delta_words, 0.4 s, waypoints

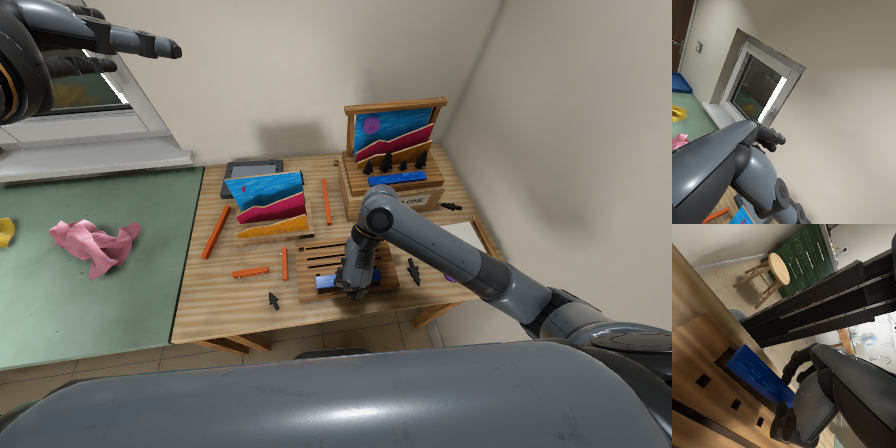R 20 578 208, -43 90 10, 0 11 -99, 12, tips 17 27 107, 26 65 109, 6 45 64, -14 43 56. L -225 116 311, 44 38 81, 88 -3 -47, 96, tips 17 13 122, 29 -106 123, 6 -107 125, -18 -107 121. Base. Head -4 57. Camera 640, 0 84 54, 100 0 0

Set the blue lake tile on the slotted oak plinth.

R left 1 down 3 near 1 tipright 1 close 12t501508498i499490495m500500500r500500500 L right 0
